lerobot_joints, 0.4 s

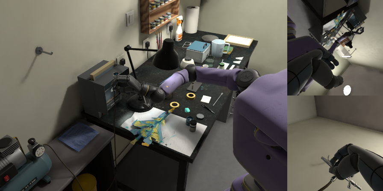R joints 66 69 -55 103 -41 -59 105, 670 -488 308, 89 -42 -18, 15 -11 98, 4, tips 18 31 105, 26 50 106, 7 50 106. L joints 78 33 -60 57 -4 99 -82, 578 172 295, -23 -46 86, 45 73 52, 31, tips 16 -17 105, 26 -63 107, 7 -63 107. Torso joints 205. Camera 905 391 891, -32 -75 -58, -91 40 -2
{"right_j1.pos": 66.5, "right_j2.pos": 69.1, "right_j3.pos": -55.2, "right_j4.pos": 103.4, "right_j5.pos": -41.4, "right_j6.pos": -59.2, "right_j7.pos": 105.3, "right_grip.pos": 4, "right_thumb_x.pos": 17.6, "right_thumb_y.pos": 30.8, "right_thumb_z.pos": 105.0, "right_index_x.pos": 26.3, "right_index_y.pos": 50.0, "right_index_z.pos": 106.2, "right_middle_x.pos": 7.2, "right_middle_y.pos": 50.0, "right_middle_z.pos": 106.2, "left_j1.pos": 78.3, "left_j2.pos": 32.5, "left_j3.pos": -59.6, "left_j4.pos": 57.4, "left_j5.pos": -3.6, "left_j6.pos": 99.4, "left_j7.pos": -82.0, "left_grip.pos": 37, "left_thumb_x.pos": 16.5, "left_thumb_y.pos": -17.2, "left_thumb_z.pos": 105.4, "left_index_x.pos": 26.3, "left_index_y.pos": -63.5, "left_index_z.pos": 106.8, "left_middle_x.pos": 7.2, "left_middle_y.pos": -63.5, "left_middle_z.pos": 106.8, "t1.pos": 204.9}

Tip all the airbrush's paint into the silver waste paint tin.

{"right_j1.pos": 58.8, "right_j2.pos": 78.5, "right_j3.pos": -53.8, "right_j4.pos": 106.6, "right_j5.pos": -40.0, "right_j6.pos": -66.4, "right_j7.pos": 109.8, "right_grip.pos": 0, "right_thumb_x.pos": 21.6, "right_thumb_y.pos": 64.8, "right_thumb_z.pos": 85.0, "right_index_x.pos": 26.3, "right_index_y.pos": 25.6, "right_index_z.pos": 90.3, "right_middle_x.pos": 7.2, "right_middle_y.pos": 36.2, "right_middle_z.pos": 99.9, "left_j1.pos": 78.3, "left_j2.pos": 32.6, "left_j3.pos": -59.6, "left_j4.pos": 57.4, "left_j5.pos": -3.6, "left_j6.pos": 99.4, "left_j7.pos": -82.0, "left_grip.pos": 38, "left_thumb_x.pos": 16.5, "left_thumb_y.pos": -17.3, "left_thumb_z.pos": 105.4, "left_index_x.pos": 26.3, "left_index_y.pos": -63.5, "left_index_z.pos": 106.7, "left_middle_x.pos": 7.2, "left_middle_y.pos": -63.5, "left_middle_z.pos": 106.7, "t1.pos": 205.0}
